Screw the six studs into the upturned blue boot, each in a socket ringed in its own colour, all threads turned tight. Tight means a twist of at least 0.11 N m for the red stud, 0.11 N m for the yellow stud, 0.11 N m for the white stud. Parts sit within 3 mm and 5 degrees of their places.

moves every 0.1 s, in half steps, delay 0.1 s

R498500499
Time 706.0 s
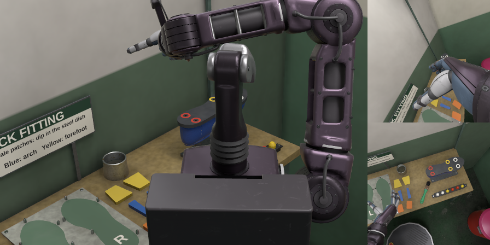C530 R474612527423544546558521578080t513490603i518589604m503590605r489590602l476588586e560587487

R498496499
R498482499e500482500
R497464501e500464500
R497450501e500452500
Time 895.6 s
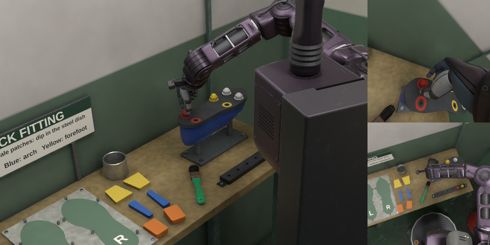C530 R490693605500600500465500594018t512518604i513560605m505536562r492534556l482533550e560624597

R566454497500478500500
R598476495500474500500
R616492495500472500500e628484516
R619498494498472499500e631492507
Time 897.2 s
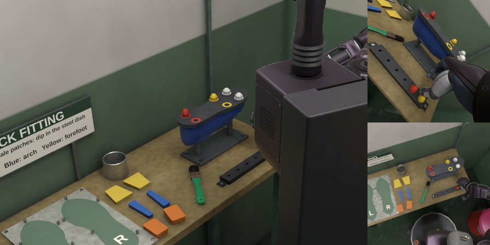C530 R547716604500600500414500551017t512518604i513560605m505536562r492534556l482533550e626640596

R503514499e510522494
R501504498
hold
hold
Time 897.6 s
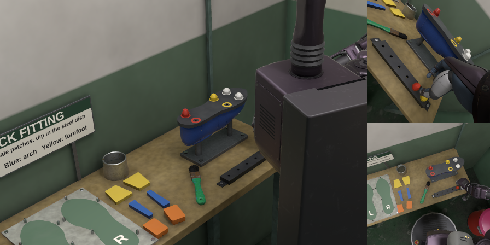C530 R547718604500600500413500550017t512518604i513560605m505536562r492534556l482533550e627642595

hold
hold
hold
R497498501
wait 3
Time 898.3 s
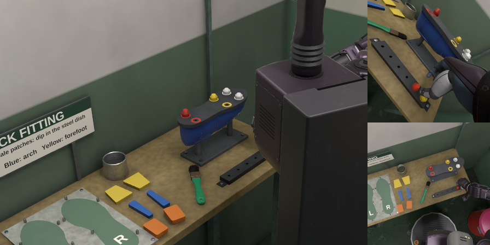C530 R547718604500600500413500550017t512518604i513560605m505536562r492534556l482533550e627642595

R499514497
R499530497
R498546499
R498550499
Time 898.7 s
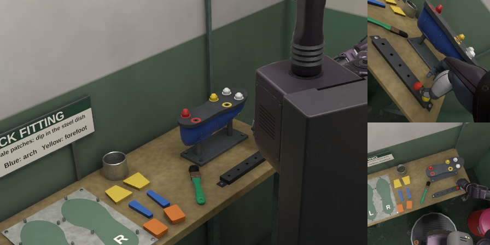C530 R547722604500600500413500550017t512518604i513560605m505536562r492534556l482533550e626644595

R499544497
R499530497t500505500i499495500
R498516499t500511500i500489500
R498508499i500489500
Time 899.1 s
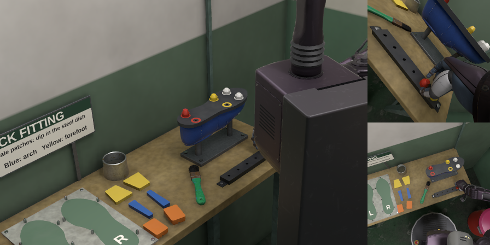C530 R547730604500600500413500550014t512521604i512558605m505536562r492534556l482533550e625650595

Rt501500500i500498499
Rt501505498i501494497m500500499r500500499l500500499
Rt502511497i502489496m500500497r500500497l500500498
Rt501514496i502488496l501500498
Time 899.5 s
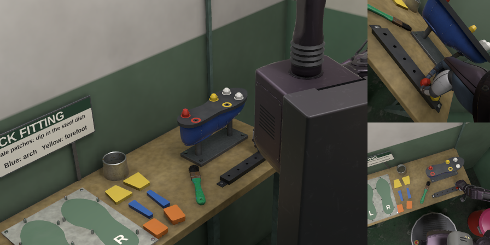C530 R547730604500600500413500550009t513523604i513554605m505537562r492534555l482533550e625651595

Rt501514496i502487496m500500497l501500498
Rm500500497r500500498l501500498
R498498499r500500498l500500498
R498486499500494500500m500500497r500500498l500500498
R498470499500488500500
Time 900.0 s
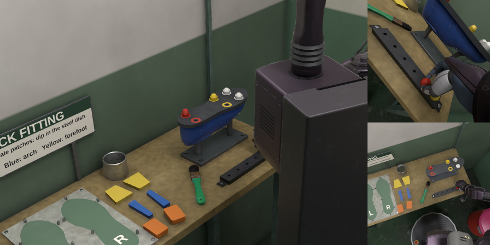C530 R547730604500600500413500550008t513524604i513554605m505537557r492534552l483533547e625651595

R496450498501478498500m500500498r500500498l500500498
R493436496501472498500m500500498r500500498e502436505
R488420496500464500500
R487410498500460500500m500501498r499501498l500501499e504428496
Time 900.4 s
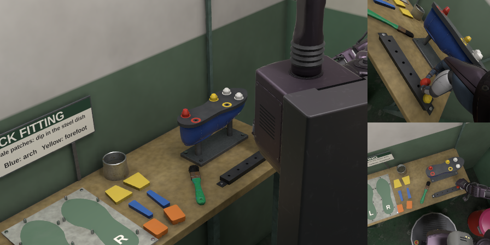C530 R546722604500600501407500538008t513524604i513554605m505537554r492534549l482533545e625642596

R485402499500458500500e509436491
R482404496498458499500e509458491
R476408495498456499500e502476496
R466412492498456499500e489488504
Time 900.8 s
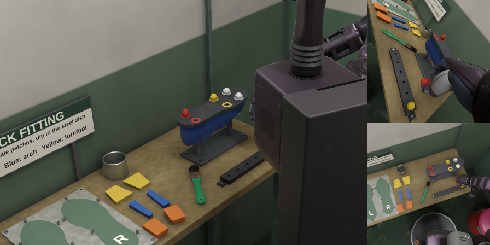C530 R543701604500600501400500507009t513524604i513554605m505538553r491535548l482534544e626629595

R448426488500456500500e463486515
R430438488500456500500
R415460487500456500500
R409478486498458499500
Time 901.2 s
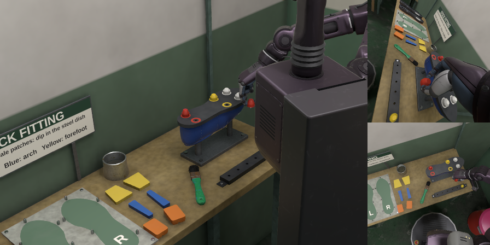C530 R535688603500600501402500481009t513524604i513554605m505538553r491535548l482534544e619627598

R404492486500458500500
R404498486500458500500e395520522
R406500487500458500500e393520514
R410500487500460500500e394520506
